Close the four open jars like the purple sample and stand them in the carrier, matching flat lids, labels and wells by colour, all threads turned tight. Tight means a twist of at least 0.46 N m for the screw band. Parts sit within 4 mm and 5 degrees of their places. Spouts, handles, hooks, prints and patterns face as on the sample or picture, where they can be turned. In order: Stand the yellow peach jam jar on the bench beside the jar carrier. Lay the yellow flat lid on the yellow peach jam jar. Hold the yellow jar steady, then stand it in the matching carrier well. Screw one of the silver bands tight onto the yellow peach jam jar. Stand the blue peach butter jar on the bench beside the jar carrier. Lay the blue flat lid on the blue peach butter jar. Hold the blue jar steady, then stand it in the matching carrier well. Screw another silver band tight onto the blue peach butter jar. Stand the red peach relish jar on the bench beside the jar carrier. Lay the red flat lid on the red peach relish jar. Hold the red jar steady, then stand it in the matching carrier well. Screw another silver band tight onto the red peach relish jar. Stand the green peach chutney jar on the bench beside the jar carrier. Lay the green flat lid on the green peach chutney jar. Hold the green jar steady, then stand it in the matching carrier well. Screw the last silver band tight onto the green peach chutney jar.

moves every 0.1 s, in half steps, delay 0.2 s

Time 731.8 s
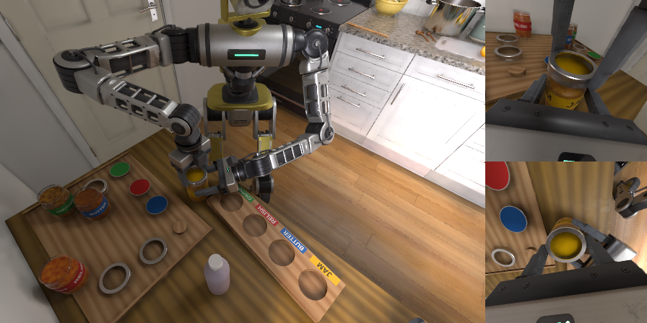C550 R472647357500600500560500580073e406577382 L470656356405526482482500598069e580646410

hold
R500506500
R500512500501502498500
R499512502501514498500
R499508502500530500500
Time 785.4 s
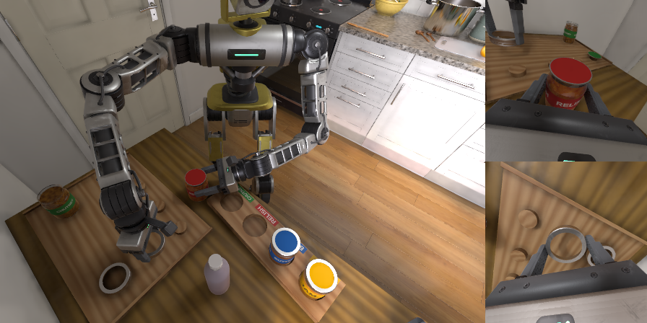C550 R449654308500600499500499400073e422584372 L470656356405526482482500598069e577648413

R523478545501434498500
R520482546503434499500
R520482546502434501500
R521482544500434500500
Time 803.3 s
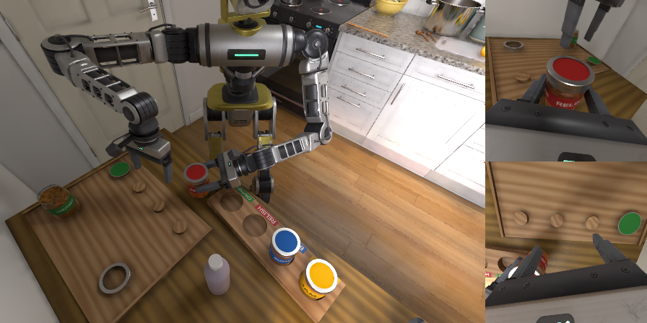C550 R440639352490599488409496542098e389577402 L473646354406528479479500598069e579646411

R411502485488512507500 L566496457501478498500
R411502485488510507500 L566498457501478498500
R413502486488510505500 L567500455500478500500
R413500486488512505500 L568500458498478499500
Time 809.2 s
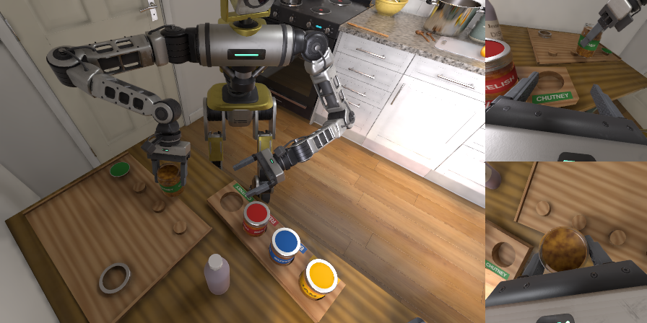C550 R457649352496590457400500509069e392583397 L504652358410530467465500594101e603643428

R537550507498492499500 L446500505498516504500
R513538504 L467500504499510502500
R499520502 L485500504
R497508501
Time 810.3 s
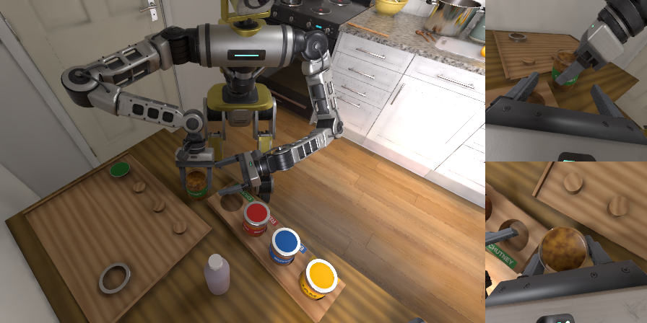C550 R472660355501590456400500498069e403590385 L488652360405527482482500598101e592646419

hold
R500500500
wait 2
R500486500
R500468496
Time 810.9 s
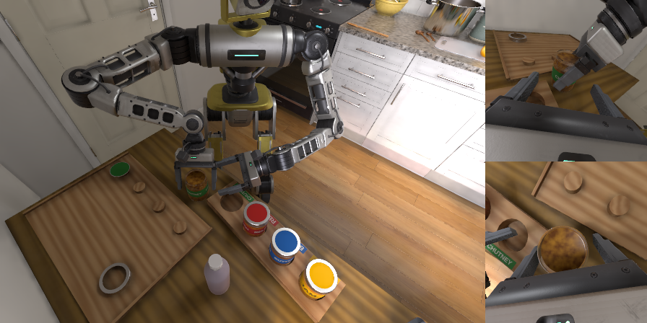C550 R472661355501590456400500498098e403590385 L488652360405527482482500598101e592646419

R501446476
R498430459e495460502
R477432457502502501500e483458516 Le498494504
R450446466502506501500e465466534
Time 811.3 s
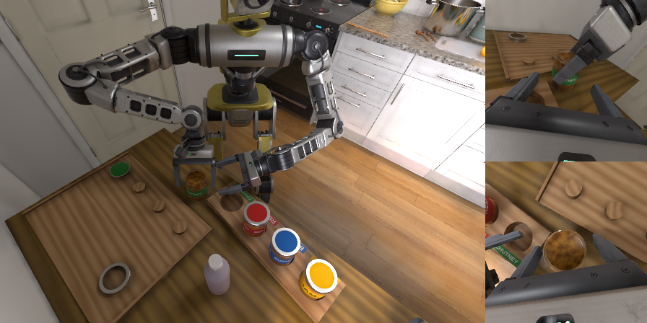C550 R472654353501590456400500498098e402587385 L488652360405527482482500598101e592646419

R420474490503508499500
R402498509503510499483
R394514526503512499500
R396518531503512499500
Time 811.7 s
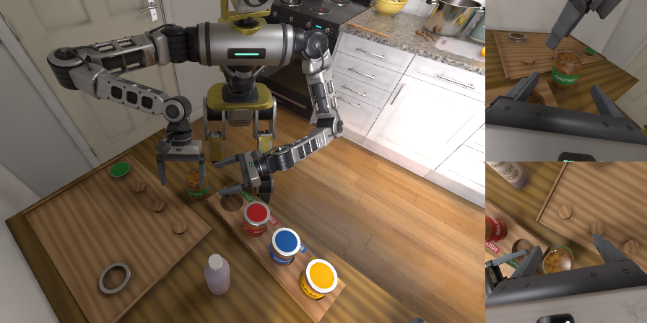C550 R462643347500590457400500501098e395580393 L488652360405526482482500598101e591646419

R398520535504512500500
R399522537504512502500
R401524543502510501500
R404526546502510501500
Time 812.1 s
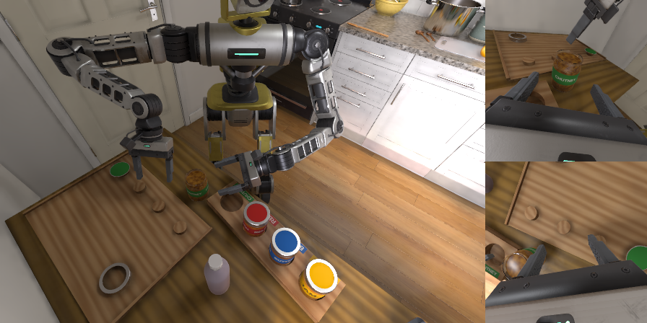C550 R440647353497591459401501510081e382584415 L488652360405527482482500598101e592646419

R406528550503512499500e491512609
R410532551504512500500e499512602
R416532552502510501500e506510597
R424530550502510501500
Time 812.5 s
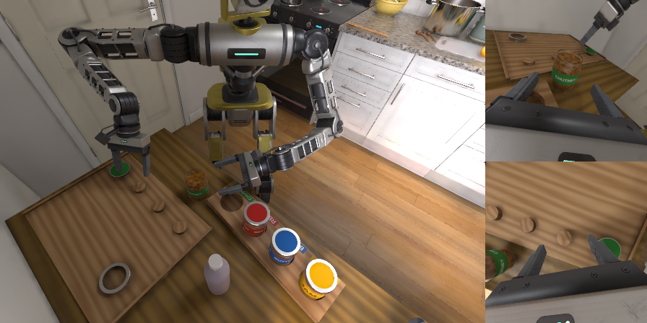C550 R419652363494592461402501518081e378586439 L488652360405527482482500598101e592646419

R443524539502508501500
R466514523502504501500
R484506510
R495502502
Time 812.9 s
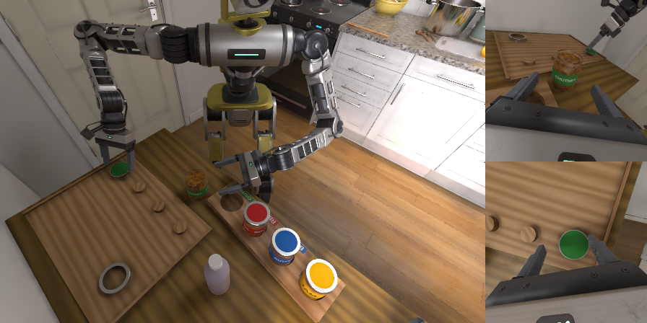C550 R403658373491592463403500525081e379587456 L488652360405527482482500598101e592646419

hold
hold
hold
R502512501
R502522501
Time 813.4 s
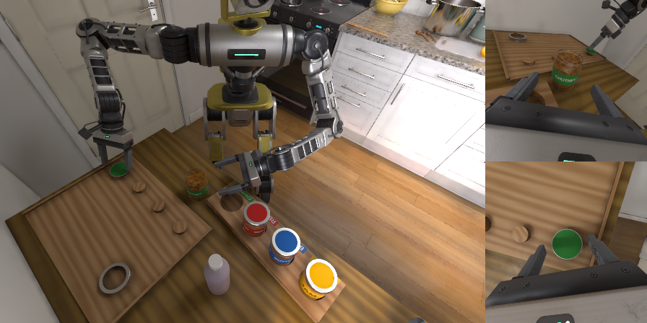C550 R401659375490593464403500525081e380586458 L488652360405527482482500598101e592646419

R499528502
R500526500
R500518500500502500500
R500510500
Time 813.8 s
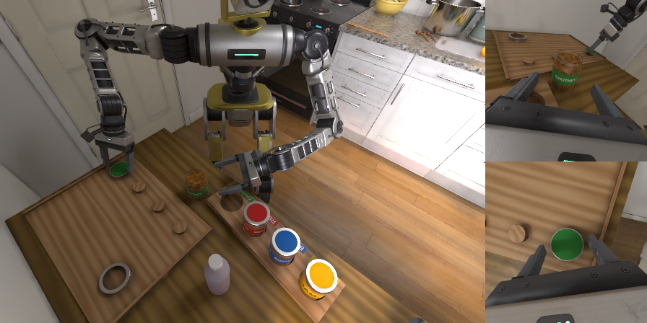C550 R401663375490593464403500525081e379586457 L488652360405527482482500598101e592646419

R500504500
hold
hold
R500500500500500500482
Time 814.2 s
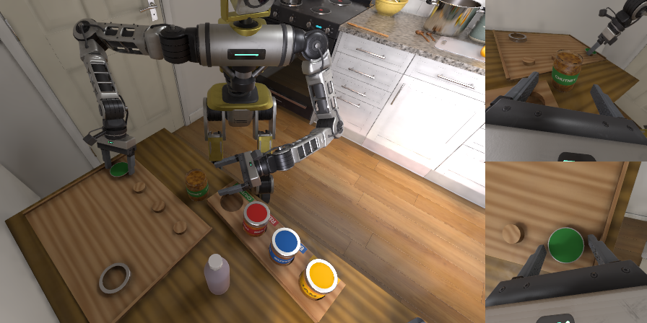C550 R401666375490593464403500526081e379586455 L488652360405527482482500598101e592646419

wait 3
R500500500500500500497
hold
hold
R500486500
R503468499
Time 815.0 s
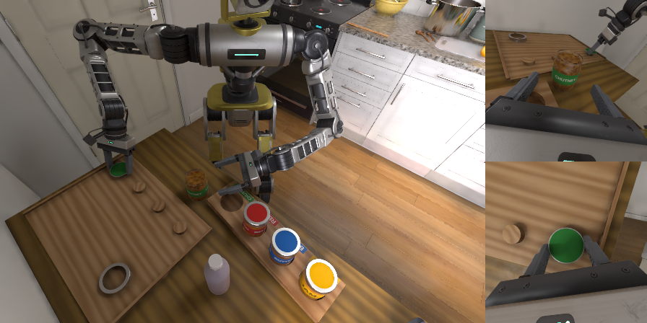C550 R401666375490593464403500526065e379586455 L488652360405527482482500598101e592646419

R512444495500496500500
R527428486500494500500e501506503
R554434473503488499500e494510468
R578450460503484499500
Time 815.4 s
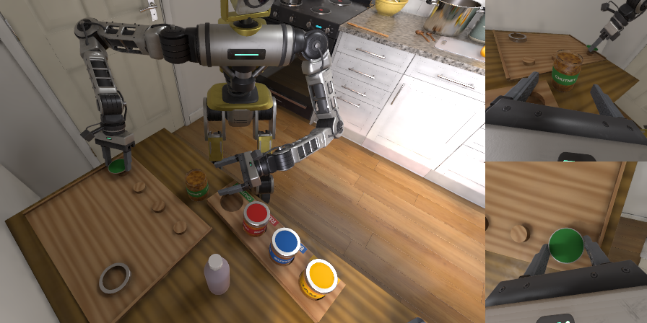C550 R402659374490593463403500525065e379586457 L488652360405527482482500598101e592646419

R590462457502480501500
R597470461500480500500
R600476465500480500500
R603482468500478500500
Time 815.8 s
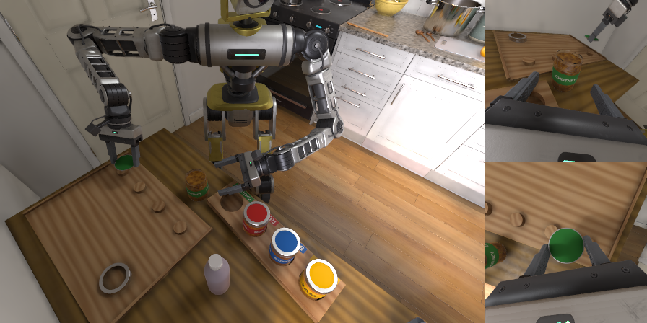C550 R417647367494593464401500514065e378587445 L488652360405527482482500598101e592646419

R605488473501478498500
R605492476499478497500
R607496482498478499500e543482394
R606500488498480499500e551484396
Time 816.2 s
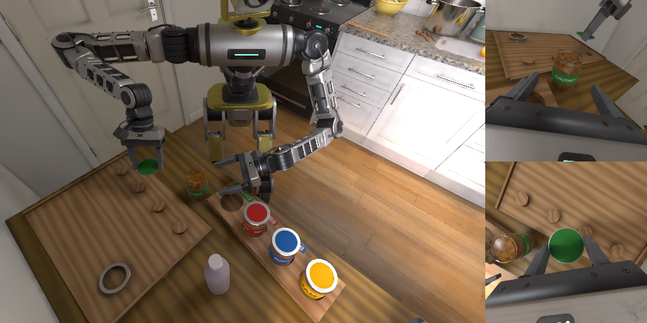C550 R439643360500593464400500498065e380584421 L488652360405527482482500598101e592646419

R602504492498480499500
R593508497500482500500
R568506498500486500500
R543504499498490499500
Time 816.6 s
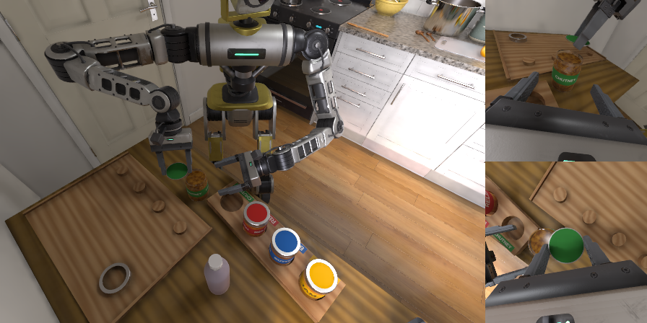C550 R461643357506593463401500483065e390582399 L488652360405527482482500598101e592646419

R521502499
hold
hold
hold
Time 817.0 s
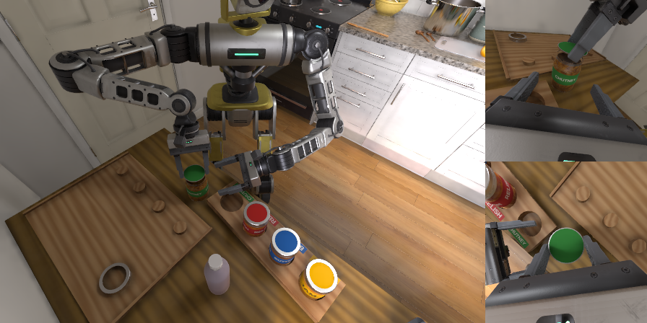C550 R472644356509593463403500476065e397582390 L488652360405527482482500598101e592646419

hold
R500508500
R498516499
R498520499
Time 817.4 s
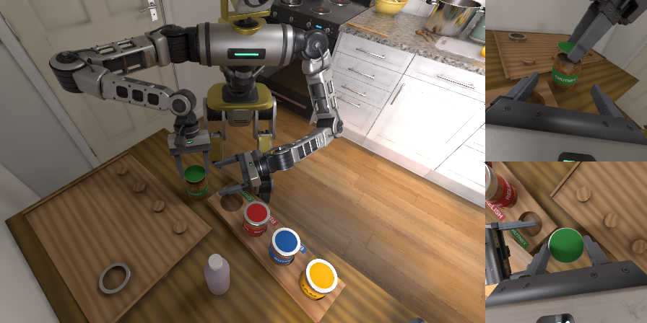C550 R472644356509593463403500476065e397582390 L488652360405527482482500598101e592646419

R498518499
R500512500
R500506500
hold
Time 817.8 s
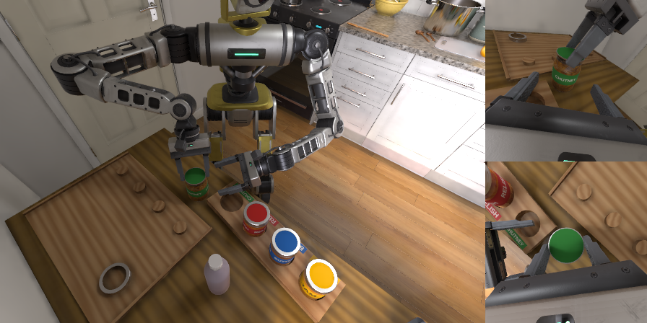C550 R472648356509593463403500476065e397584390 L488652360405527482482500598101e592646419

R500502500500500500533
hold
hold
hold
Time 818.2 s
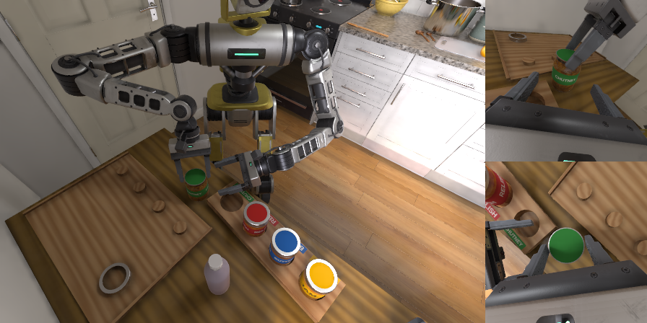C550 R472648356509593463403500476086e397584390 L488652360405527482482500598101e592646419

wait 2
R500486500
R499472497502498501500e499478502
R488458483504488506500
R477456466508476511500
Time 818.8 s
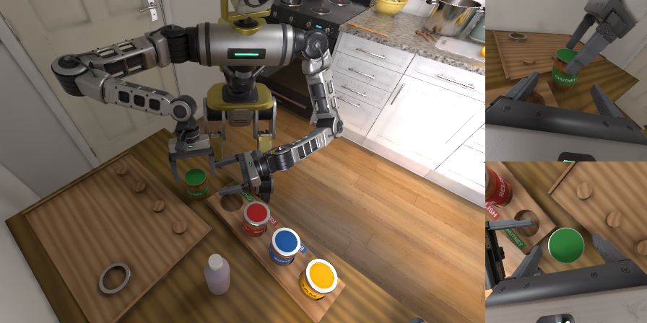C550 R472648356509593463403500476098e397584390 L488652360405527482482500598101e592646419

R465474445512462517500 L498500499
R454498430514450520500
R450510424517444520500
R450512424518440518500
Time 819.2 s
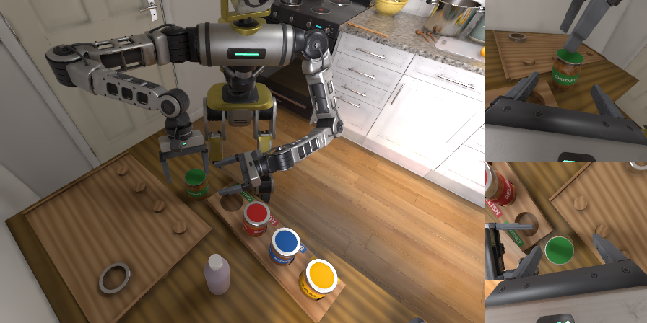C550 R467640349508595470409494460098e396579391 L488652360405527482482500598101e591646419

R450512424518440518500
R450512424517440515500
R450512429517444511500
R454510435516450508500
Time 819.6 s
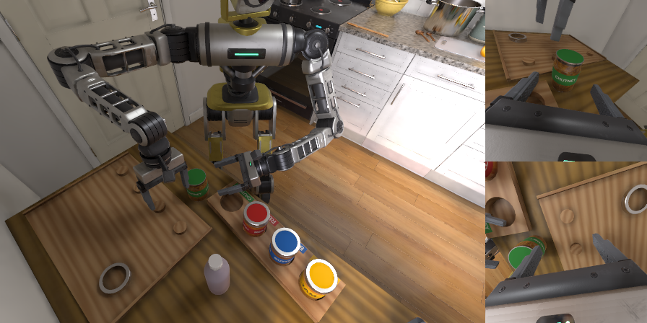C550 R457642333504599486434492425098e400579387 L487652360405527482482500598101e591646419

R468506451511462505500
R481504471506474505500
R489502486
hold
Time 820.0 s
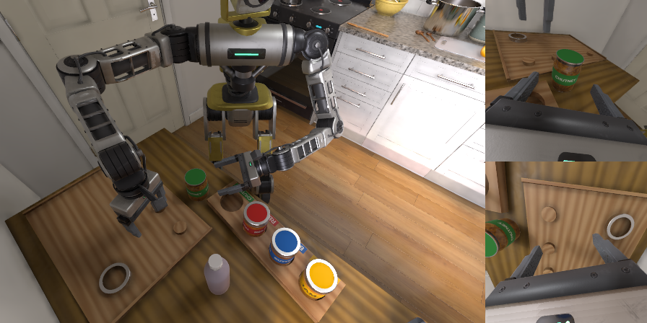C550 R447644320501600499466499406098e408580381 L487652360405527482482500598101e591646419

R498500499500500500500
hold
hold
hold
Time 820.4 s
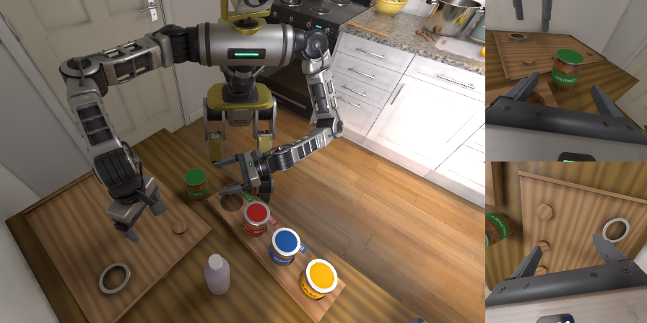C550 R446645318500600500471500404098e409581379 L487652360405527482482500598101e591646419

R497500501 B500500501
R496500503 L497500501 B500500503
R495500502500502500500 L496500500500502500500 B500500506
R492500503 L495500502 B500500508
R489500504500502500500 L493500501500502500500 B500500510
R486500506500504500500 L490500502500502500500 B500500513
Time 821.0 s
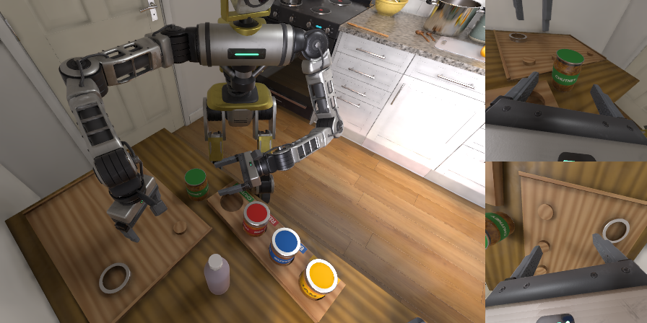C550 R447645318500600500471500404098e409581379 L488652360405527482481500598101e591646419

R480500508 L487500503500504500500 B500500515
R478500509500504500500 L485502504500506500500 B500500516
R472500511500506500500 L480500504500506500500 B500500518
R470500512500506500500 L479500503500506500500 B500500520
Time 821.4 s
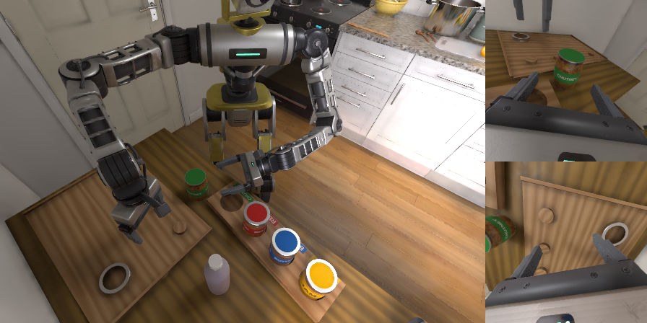C550 R449645317500600500473500404098e410581377 L489652359406527480480500598101e591646422

R466500514500506500500 L476500504500506500500 B500500521
R463500515500508500500 L473500505500508500500 B500500522
R461500516500508500500 L473500505500508500500 B500500523
R459500515500508500500 L471500504500508500500 B500500523
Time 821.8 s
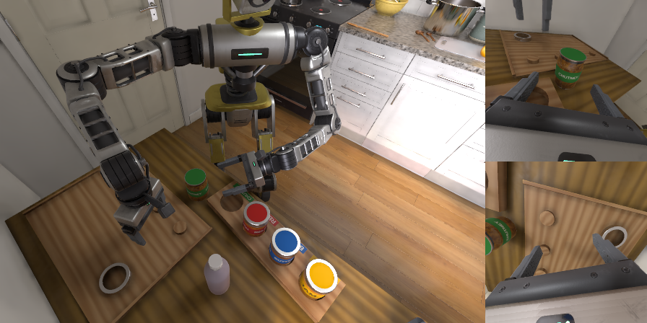C550 R450645316500600500474500403098e410581375 L491652359406526479479500598101e590646424

R456500516500510500500 L469500505500508500500 B500500524
R454500517500510500500 L469500505500510500500 B500500524
R455500518500510500500e468492529 L471500506500510500500 B500500524
R455500518500508500500 L469500505500508500500 B500500523
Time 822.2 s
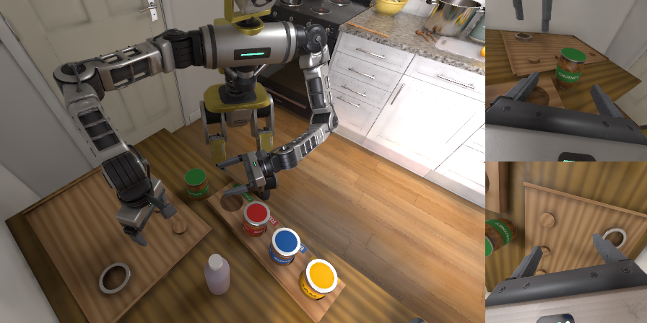C550 R451645316500600500474500403098e409581374 L491652359406526479478500597101e588646426

R455500518500508500500 L468500506500508500500 B500500523
R455500518500510500500 L469500505500510500500 B500500522
R455500518500510500500 L471500506500510500500 B500500520
R456500516502508501500 L471500506500508500500 B500500519
